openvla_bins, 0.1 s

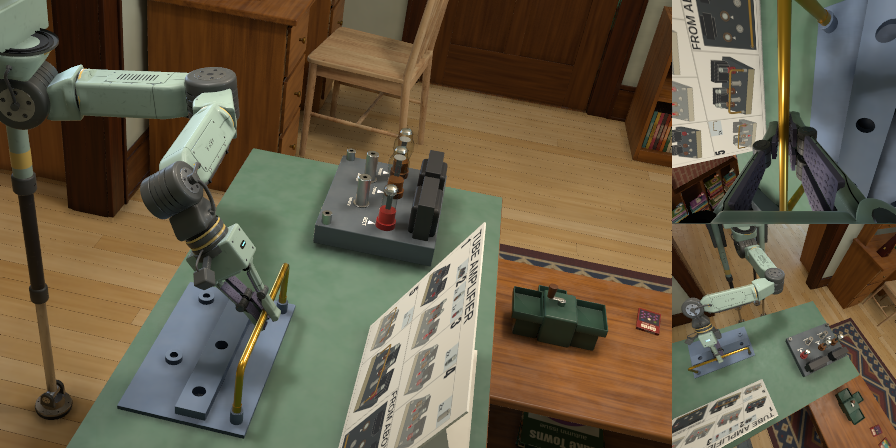R -111 139 1301, 53 77 36, -83 37 43, 11. Base. Camera 960, 11 -83 -55

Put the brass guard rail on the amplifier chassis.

128 126 127 128 128 128 0 128 128 128
